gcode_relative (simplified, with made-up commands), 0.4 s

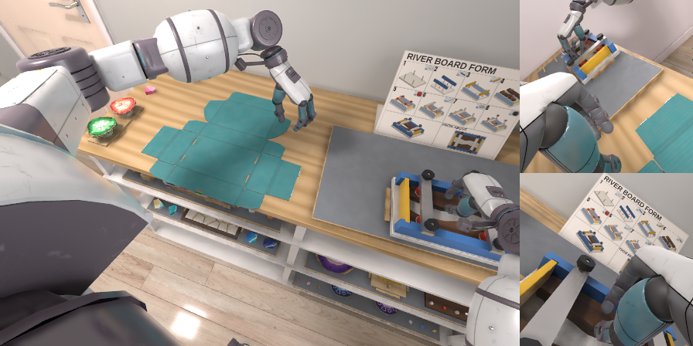R 675 -207 74, 28 8 -96, 92 27 29, 4, tips 21 40 153, 24 76 155, 9 55 93. L 640 280 146, 0 0 -100, 0 100 0, 34, tips 21 -31 154, 30 -85 155, 5 -85 155. Base. Camera 106 40 676, 49 32 -81, 55 -84 0

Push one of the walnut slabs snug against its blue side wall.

T1 G91 G1 X-3.4 Y-0.3 Z4.8 A-0.7 B1.1 C0.0 S17.4
T1 M100 (thumb) 0.9 -15.4 -0.3
T1 M100 (index) -1.4 10.7 -0.6
T2 G91 G1 X0.0 Y0.0 Z0.0 A0.0 B0.0 C0.0 S34.1
